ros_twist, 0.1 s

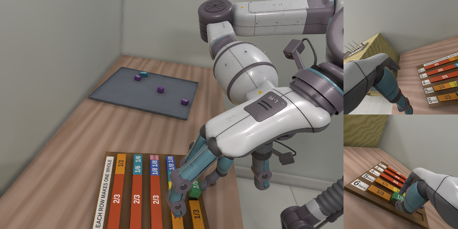R 609 33 64, 21 -1 -98, 97 -10 21, 10, tips 22 36 153, 23 78 155, 9 56 80. L 650 233 262, 0 0 -100, -98 -18 0, 119, tips 22 14 152, 30 -130 154, 6 -130 154. Base. Camera 799 489 543, -19 -84 -51, -98 15 13

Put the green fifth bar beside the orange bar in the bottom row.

right_twist: {linear: {x: 0.003, y: -0.001, z: -0.020}, angular: {x: -0.01, y: 0.00, z: 0.05}}
right_gripper: {position: 0.000}
right_thumb: {thumb_x: 0.000, thumb_y: 0.000, thumb_z: 0.000}
right_index: {index_x: 0.000, index_y: 0.000, index_z: 0.000}
right_middle: {middle_x: 0.000, middle_y: 0.000, middle_z: 0.000}
left_twist: {linear: {x: 0.000, y: 0.000, z: 0.000}, angular: {x: 0.00, y: 0.00, z: 0.00}}
left_gripper: {position: 0.119}
left_thumb: {thumb_x: 0.000, thumb_y: 0.000, thumb_z: 0.000}
left_index: {index_x: 0.000, index_y: 0.000, index_z: 0.000}
left_middle: {middle_x: 0.000, middle_y: 0.000, middle_z: 0.000}
cmd_vel: {linear: {x: 0.000, y: 0.000}, angular: {z: 0.00}}
